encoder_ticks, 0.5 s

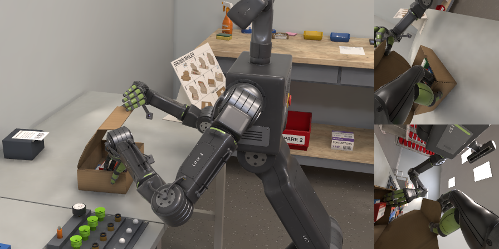R joints 35 14 -7 80 117 -93 -128, 487 -57 1066, 35 92 -16, -80 38 46, 39, tips 13 20 124, 21 73 125, 4 74 125, -13 75 122, -28 77 109. L joints 29 43 -35 115 66 -68 -53, 444 140 901, 39 1 -92, -1 100 1, 4, tips 15 -36 124, 20 -55 125, 4 -54 125, -13 -53 121, -28 -53 109. Torso joints 451. Base. Camera -168 1599 1704, 23 -90 -36, -97 -25 1
2442,2206,1971,2956,3384,987,588,39,13,20,124,21,73,125,4,74,125,-13,75,122,-28,77,109,2373,2541,1651,3355,2805,1276,1440,4,15,-36,124,20,-55,125,4,-54,125,-13,-53,121,-28,-53,109,451,0,0,2048

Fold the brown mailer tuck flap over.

2436,2199,1977,2954,3360,949,448,42,9,18,124,22,76,125,4,73,125,-13,75,122,-28,77,109,2370,2539,1647,3347,2803,1279,1434,0,15,-61,113,20,-42,119,4,-49,122,-12,-49,120,-27,-52,109,451,0,0,2048
